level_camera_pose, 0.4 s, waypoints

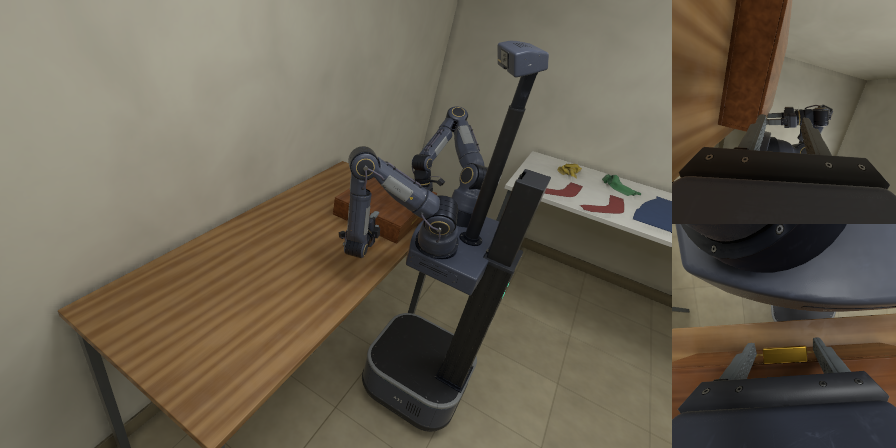R 501 915 1568, 23 96 -16, -56 0 -83, 82. L 254 866 1368, 41 4 91, -14 -99 10, 50. Base. Camera 1006, 6 55 83, 99 -11 0
R625729642523596484444500417082 L564717592541504591486401510050 B500500500

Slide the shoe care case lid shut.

R623722643523596484444500417089 L562716590541504591486401510063
